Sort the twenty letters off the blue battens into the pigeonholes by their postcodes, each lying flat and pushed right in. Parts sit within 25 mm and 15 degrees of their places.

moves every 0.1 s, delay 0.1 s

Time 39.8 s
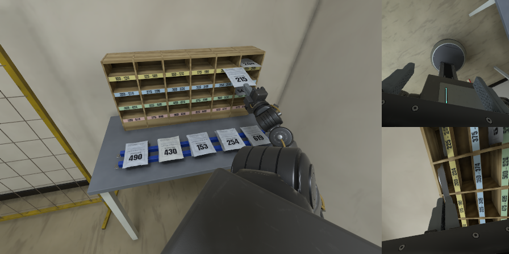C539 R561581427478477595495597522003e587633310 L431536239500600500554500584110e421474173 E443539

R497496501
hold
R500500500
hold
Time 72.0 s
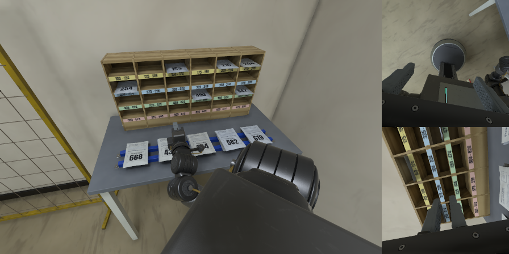C539 R480616387478500597500600500017e541653302 L431536239500600500554500584110e421474173 E443539

R497532457e515499455
R498525466e511498465
R498517477e507498477
R499509489e503498489
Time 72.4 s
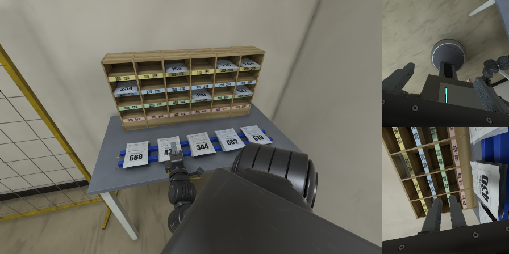C539 R479628370478500597500600500017e546654284 L431536239500600500554500584110e421474173 E443539

Re501499497
R500501500
hold
hold
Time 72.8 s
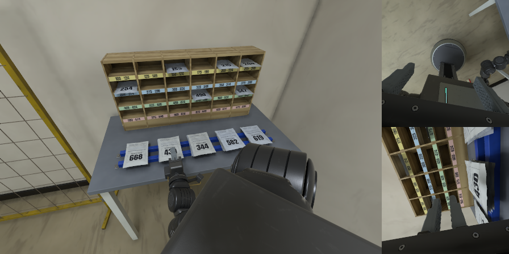C539 R479631367478500597500600500017e548653281 L431536239500600500554500584110e421474173 E443539

R499509500
R498520500
R496535499
R495544500
